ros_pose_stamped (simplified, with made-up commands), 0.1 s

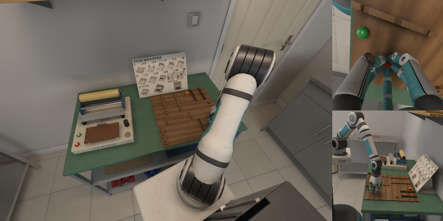R 351 -395 30, 0 1 -100, 67 -74 0, 14, tips 0 -15 146, 14 -5 147, 9 12 147, -9 12 148, -14 -5 146. Base. Camera 10 150 819, 57 -29 -77, -45 -89 0
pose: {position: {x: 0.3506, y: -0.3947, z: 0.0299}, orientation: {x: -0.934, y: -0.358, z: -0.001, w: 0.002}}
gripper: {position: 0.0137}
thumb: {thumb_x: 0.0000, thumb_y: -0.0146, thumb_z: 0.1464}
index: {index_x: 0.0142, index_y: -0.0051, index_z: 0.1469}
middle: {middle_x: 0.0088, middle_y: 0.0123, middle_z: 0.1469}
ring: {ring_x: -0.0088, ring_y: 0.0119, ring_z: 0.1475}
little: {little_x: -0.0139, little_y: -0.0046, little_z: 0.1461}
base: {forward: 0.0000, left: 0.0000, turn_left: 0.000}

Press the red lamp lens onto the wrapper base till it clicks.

pose: {position: {x: 0.3523, y: -0.3912, z: 0.0614}, orientation: {x: -0.934, y: -0.358, z: -0.001, w: 0.002}}
gripper: {position: 0.0000}
thumb: {thumb_x: 0.0000, thumb_y: -0.0035, thumb_z: 0.1403}
index: {index_x: -0.0027, index_y: 0.0016, index_z: 0.1369}
middle: {middle_x: -0.0010, middle_y: -0.0016, middle_z: 0.1375}
ring: {ring_x: 0.0032, ring_y: -0.0041, ring_z: 0.1364}
little: {little_x: 0.0010, little_y: 0.0003, little_z: 0.1372}
base: {forward: 0.0000, left: 0.0002, turn_left: 0.000}
